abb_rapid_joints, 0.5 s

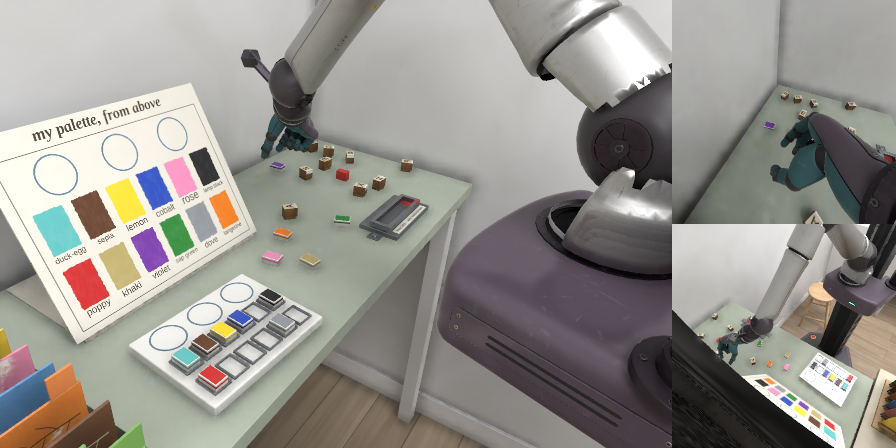R joints 5 56 5 86 88 -28 -18, 710 -83 101, 47 17 -87, 28 -96 -3, 19, tips 15 23 124, 15 71 126, 6 43 74, -10 40 66, -21 39 60. Torso joints 737. Base. Camera -51 503 496, 60 -62 -50, -69 -72 6
MoveAbsJ [5.1,55.5,5.3,85.9,88.2,-28.3,-17.7], vmax, fine, tool0;
g_MoveTo 18.6;
Set_thumb [15.1,23.4,124.1];
Set_index [15.0,70.7,125.7];
Set_middle [5.8,43.2,74.3];
Set_ring [-10.0,40.1,65.7];
Set_little [-21.4,38.7,59.5];
Set_torso [737.5];
Set_base [0.0,0.0,0.0];

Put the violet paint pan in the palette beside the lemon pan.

MoveAbsJ [12.9,68.1,10.0,64.3,98.7,-27.5,-43.1], vmax, fine, tool0;
g_MoveTo 18.1;
Set_thumb [14.9,24.1,124.4];
Set_index [14.7,70.5,125.7];
Set_middle [6.2,43.3,73.9];
Set_ring [-10.0,40.2,65.5];
Set_little [-21.2,38.6,59.5];
Set_base [0.0,0.1,0.0];
